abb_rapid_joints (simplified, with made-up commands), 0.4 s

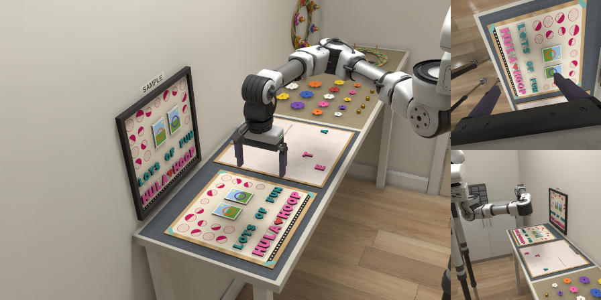R joints 34 94 -80 119 -82 97 -5, 621 180 182, 1 -1 -100, 100 1 1, 110. Torso joints 654. Base. Camera 135 1134 929, 44 -72 -54, -87 -48 -7
MoveAbsJ [34.0,93.8,-80.2,118.8,-82.4,97.0,-5.3], v10, fine, tool0;
g_MoveTo 110.0;
Set_torso [654.0];
Set_base [0.0,0.0,0.0];

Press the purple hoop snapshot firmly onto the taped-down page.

MoveAbsJ [29.8,96.0,-76.7,123.5,-77.6,97.8,4.4], v200, fine, tool0;
Set_base [-0.2,0.2,0.0];
